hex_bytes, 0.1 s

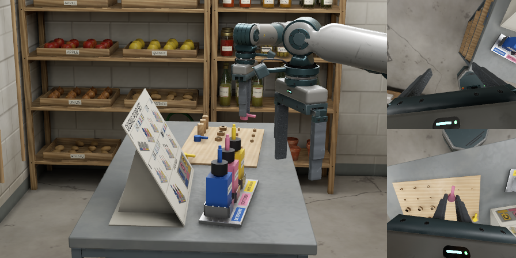R 173 531 2095, 1 100 1, -38 1 -92, 24. L 214 425 1251, 0 100 0, -36 0 93, 128. Base. Camera 679, 0 27 96, 100 0 0

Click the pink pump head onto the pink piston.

8359187A28018087E8FFF800800800800800800000800800800
